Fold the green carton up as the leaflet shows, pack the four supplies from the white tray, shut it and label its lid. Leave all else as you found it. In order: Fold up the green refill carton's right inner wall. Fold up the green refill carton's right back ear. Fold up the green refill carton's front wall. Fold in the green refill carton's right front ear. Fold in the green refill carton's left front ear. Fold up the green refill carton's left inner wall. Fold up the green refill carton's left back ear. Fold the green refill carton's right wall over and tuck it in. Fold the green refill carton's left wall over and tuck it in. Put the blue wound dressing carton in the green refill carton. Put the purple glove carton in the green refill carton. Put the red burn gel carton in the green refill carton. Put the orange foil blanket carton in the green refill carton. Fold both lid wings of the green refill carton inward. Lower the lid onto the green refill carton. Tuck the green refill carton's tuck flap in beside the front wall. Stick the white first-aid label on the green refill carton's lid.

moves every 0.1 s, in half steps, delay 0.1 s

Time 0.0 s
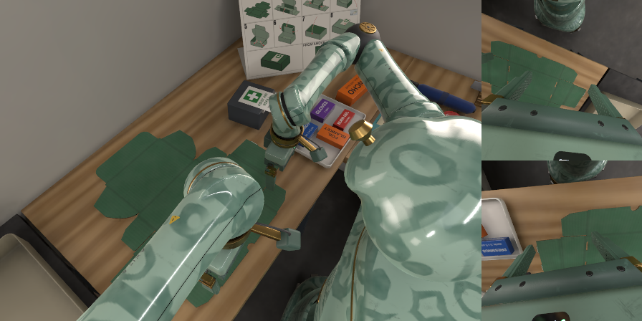C555 R523661353501600500451500413110e569609408 L494629289500600501452501413110e462571224

hold
B497503495
B489511481
R503498497 L503498497 B480520466
B474525457
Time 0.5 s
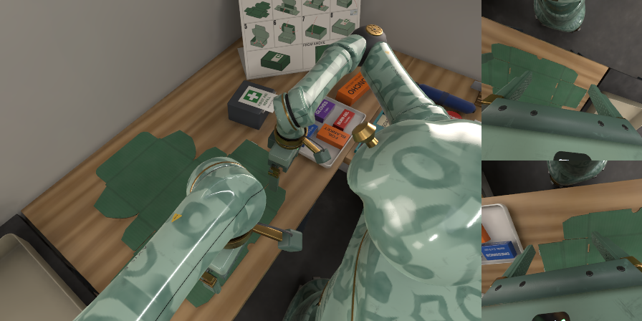C555 R527662351501600500448500415110e573609405 L496629289500600500448500414110e461571224

B475524458
B481519468
B490509484
hold
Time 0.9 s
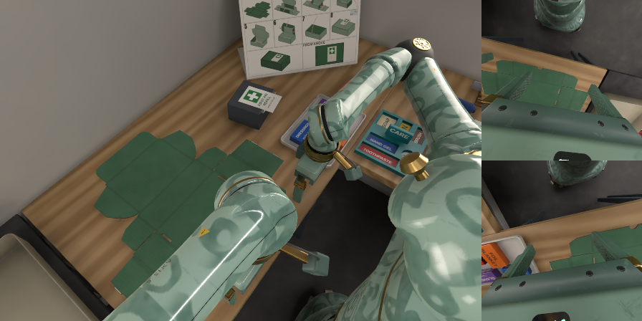C555 R540661342501600500439501421110e594609390 L503629283500600501439501421110e461571225

hold
hold
hold
hold
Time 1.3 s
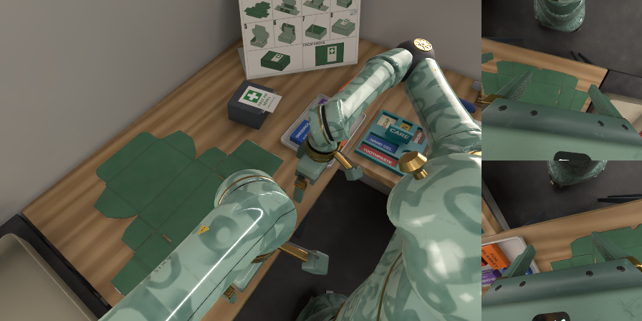C555 R540661343501600500439500421110e594609391 L503629284500600500439500420110e461571225

L501500501
L500500506503500500500
L498500513507502499500
L496500520511502498500e494508497
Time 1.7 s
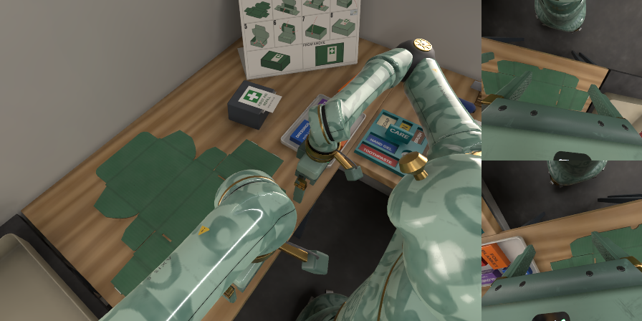C555 R540661343501600500439500421110e594609391 L503629285500600503439503421110e461571225

L494500529516502496500e493510495
L494500538520504495500e490514495
L491498546524506494500e488518492
L488496552529506496500e488520492
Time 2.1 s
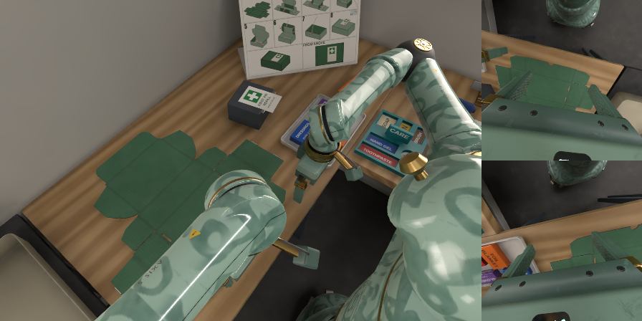C555 R540661343501600500439500421110e594609391 L501629293504599517437516424110e459574224

L483492559533506497500e486522491
L481486566536508497500e483526491
L477482570541510498500e482530486
L472476574547512501500e482532484
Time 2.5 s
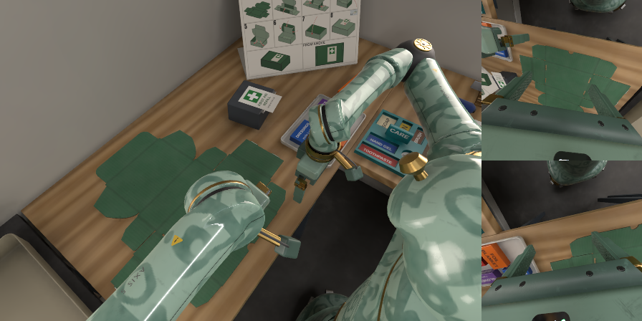C555 R540661343501600500439500421110e594609391 L497626307508591541433536435110e456580222

L467468576549514504500e482536486
L461462576553514508500e485536487
L456454573556514514500e484538482
L452448566559516517500e484542482
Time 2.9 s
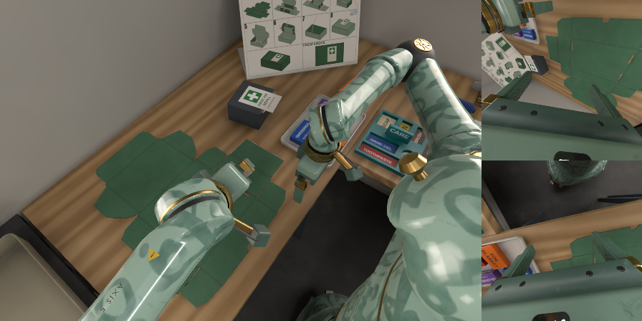C555 R540662343501600500439500421110e594609391 L489619323510570571425552459110e452587220

Re503498500 L448440558561516523500e485544478
L444436548562516530500e486548475
L444434537563516537500e488546475
L448434523562516544500e490548474
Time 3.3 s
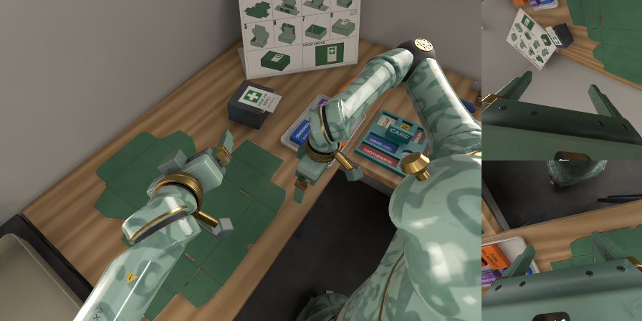C555 R540662343501600500439500421110e594609391 L479607333509540591414549487110e450594216

L454438509561518550500e491550473
L462446494558518555500e494548473
L472452485555518563500e496544471
L495456477555518572500e497538481
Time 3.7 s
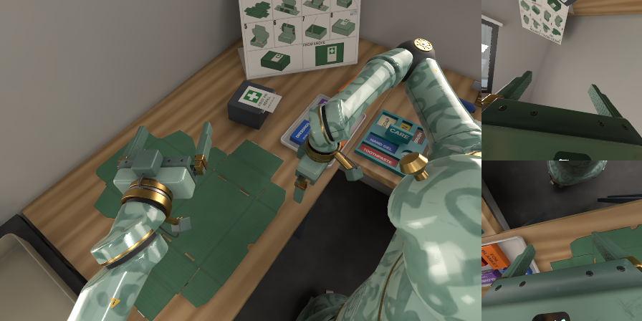C555 R540661343501600500439500421110e594609391 L469594334516499599401505516110e448605209

L524458476553522582500e498530489
L554464473552528593500e499520501
L574472471553532600500e498508510
L585492471549534601500e498502515
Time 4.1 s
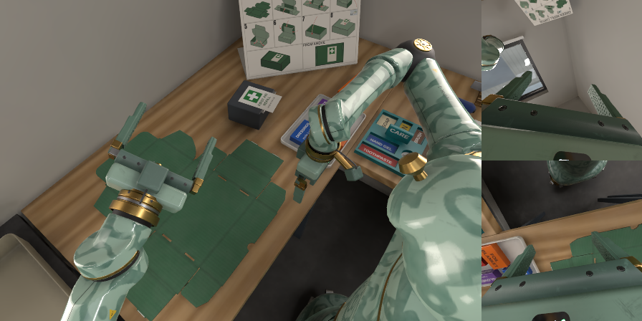C555 R540661343501600500439500421110e594609391 L478586328542480589425437521110e448609208

L585514469546536601500
L577534465542536600500
L564554463539538597500e499494520
L549572461535540595500e499498520
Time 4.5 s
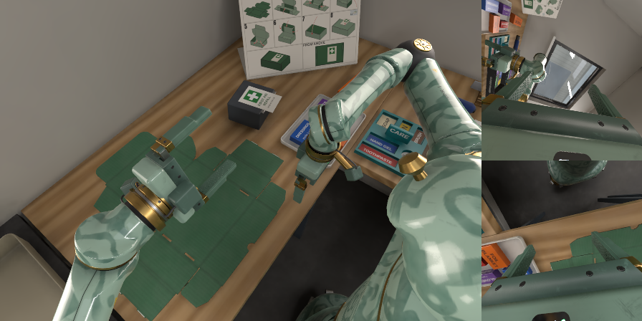C555 R540661343501600500439500421110e594609391 L494593321572497569492400504110e448608212

L529584463530542592500e499498520
L512588465524540589500e500492521
L493592466519540586500e501492518
L475590466513540580500e501492516
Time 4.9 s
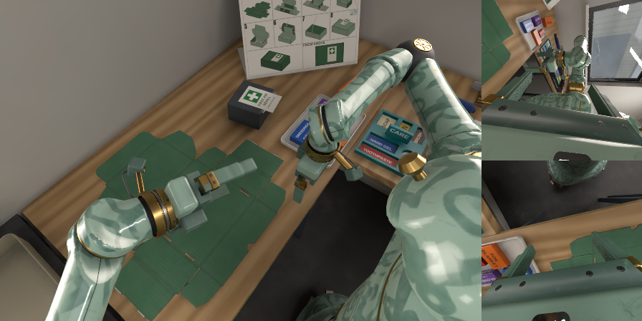C555 R540661343501600500439500421110e594609391 L497612314578537550552417479110e448607216

L459584470506538575500e501494518
L448576472502536571500e502490520
L439566472497532565500e502490517
L435556470494530559500e501496516
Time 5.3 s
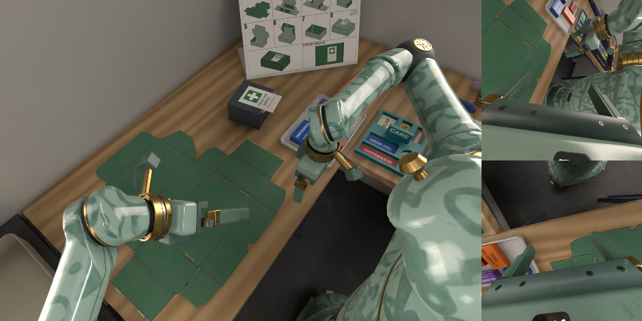C555 R540661343501600500439500421110e594609391 L486629308560572533578454459110e448606219

L432544473492526553500e501496516
L432536476488524549500e502492517
L436524477487520545500e502492514
L442518477487516539500e502492514
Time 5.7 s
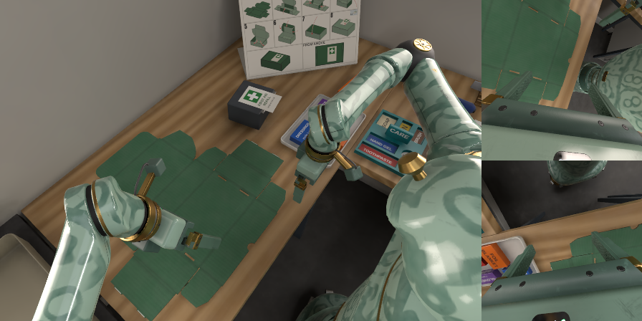C555 R540661343501600500439500421110e594609391 L472637303535592519582480447110e448605222

L446512479488512535500e501496510
L450506481487510531500e501498510
L455502484488508525500e502494511
L462498486488506522500e502494509
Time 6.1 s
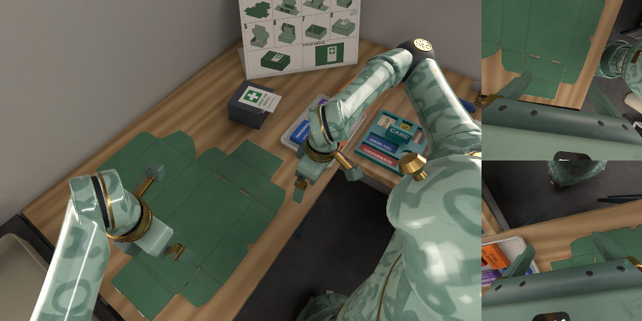C555 R540661343501600500439500421110e594609391 L461639299515598508581493441110e448604224

L468498486491506519500e501496507
L474498489492504515500e501496507
L478496490492502512500e501498507
L485494492495502510500e501496504
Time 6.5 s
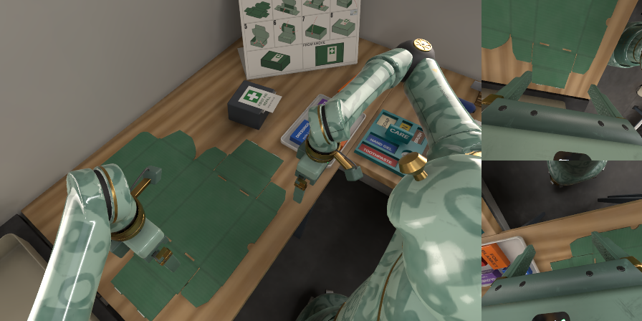C555 R540661343501600500439500421110e594609391 L454639296504600502580498439110e449604226

L492498494495502507500e500502503
L493498495
hold
hold
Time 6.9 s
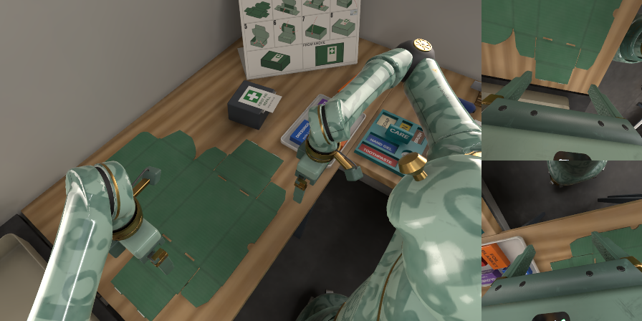C555 R540661343501600500439500421110e594609391 L453638296501600500579499439110e449604226

hold
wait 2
R499500499
R496500498500500503500
R492500497497500506500
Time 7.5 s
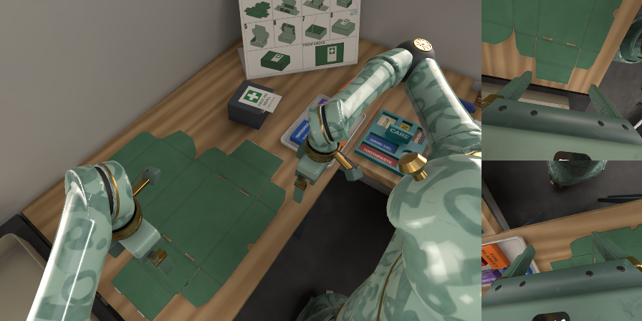C555 R540661343501600500439500421110e594609391 L453638296501600500579499439110e449604226

R486500494494500508500e506500500
R480502493494500511500e504496499
R475500493494500514500e504498499
R468500491492500518500e504502499
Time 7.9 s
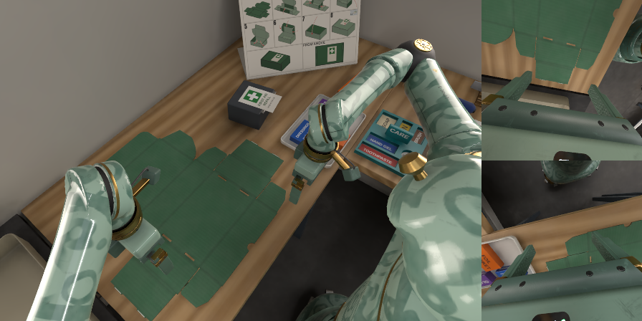C555 R537662342495600497439495421110e595609391 L453638296501600500579499439110e449604226

R462498491492500521500e506504500
R457496491490498525500e507504499
R448492490490496528500e510502502
R444488492489494532500e511506501
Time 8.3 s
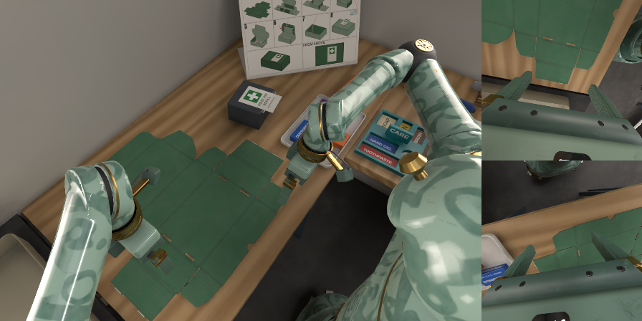C555 R527662340478597489442479421110e596609391 L453638296501600500579499439110e449604226

R438482491491492538500e510504499
R434476493492490542500e510506499
R431468495495488545500e510504499
R431460495496486549500e513502499
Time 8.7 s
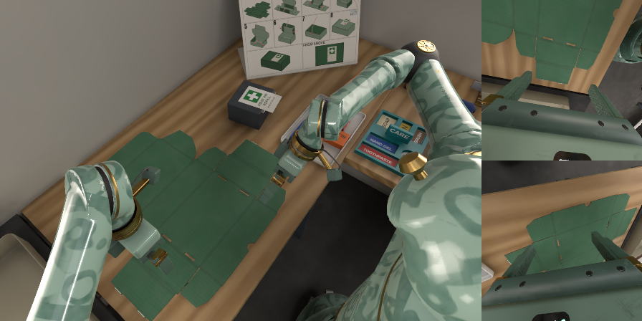C555 R514658339454587482456460420110e598610391 L453638296501600500579499439110e449604226

R431450495497482554500e517504501
R436442496503478557500e517506501
R442434496507476561500e516508499
R451426491510474564500e520508501
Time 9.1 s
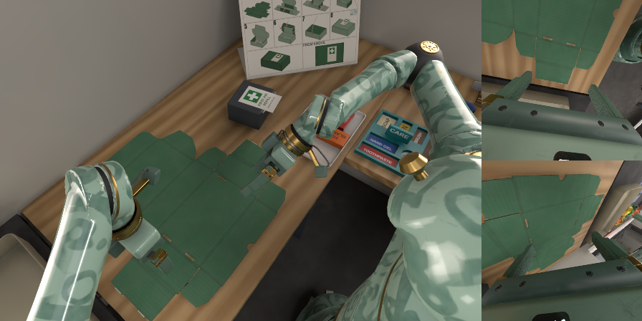C555 R499647338428564473486449415110e601611391 L453638296501600500579499439110e449604226

R462420488512472567500e518506499
R475416482517468569500e520506501
R491416478522466569500e520508501
R508418473525466569500e518508499
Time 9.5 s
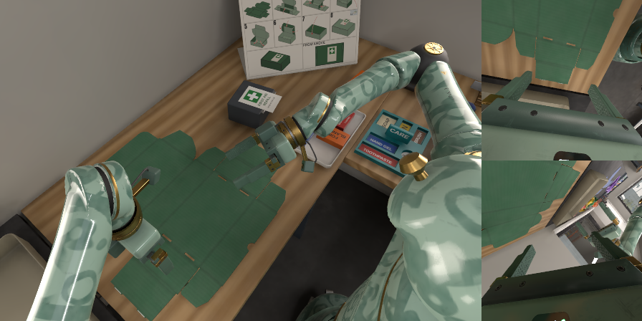C555 R492631335413528460528461412110e604612391 L453638296501600500579499439110e449604226

R524422467528462572500e514508498
R540430461533460575500e513508499
R556444454539456575500e507506499
R566454454546456577500
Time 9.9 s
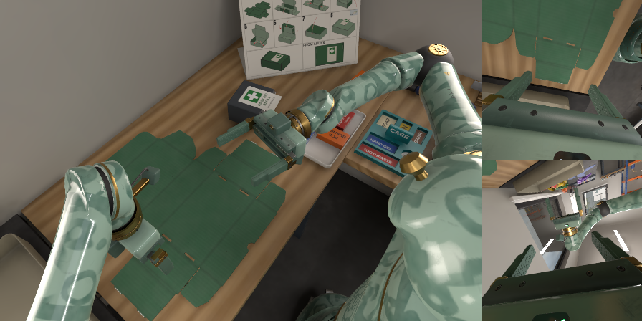C555 R496617329419498441559498419110e606612391 L453638296501600500579500439110e449604226

R573474452554454578500
R573496458557454575500
R565516468560454569500
R556534479565456565500e483498502
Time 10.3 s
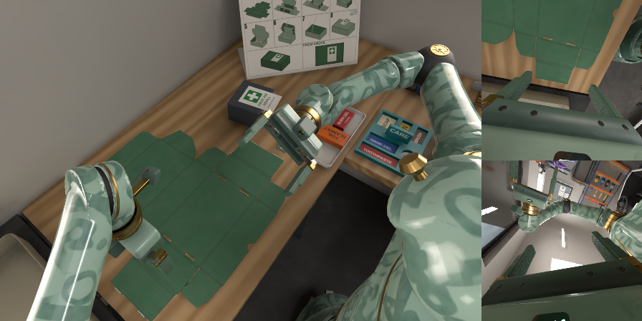C555 R510611320448488415564560452110e606613391 L453638296501600500579500439110e449604226

R547548492567458558500e480498502
R536558507567460553500e480494502
R526564522566462546500e473492500
R518568538566464540500e476492500
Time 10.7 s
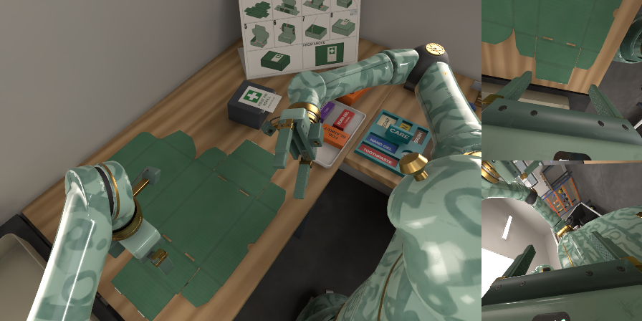C555 R521622319480521404532594513110e601611391 L453638296501600500579499439110e449604226

R512568552565466536500e475490499
R503562562562468527500e479492500
R498554572560472521500e475492499
R495546578559476517500e477492499
